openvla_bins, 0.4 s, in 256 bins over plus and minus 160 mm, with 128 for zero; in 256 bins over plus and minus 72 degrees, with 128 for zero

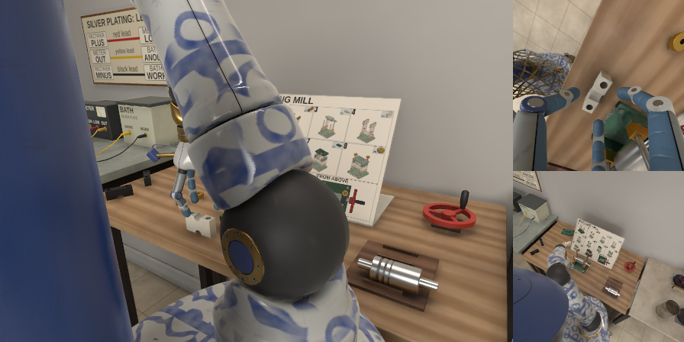R -127 73 745, 4 94 33, 56 -30 77, 62, tips 0 -39 146, 34 20 147, -34 19 147. Base. Camera 383, -4 -94 -33

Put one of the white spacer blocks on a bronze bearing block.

128 130 129 128 128 128 108 128 130 128 126 127 128 130 127 128 128 128 128
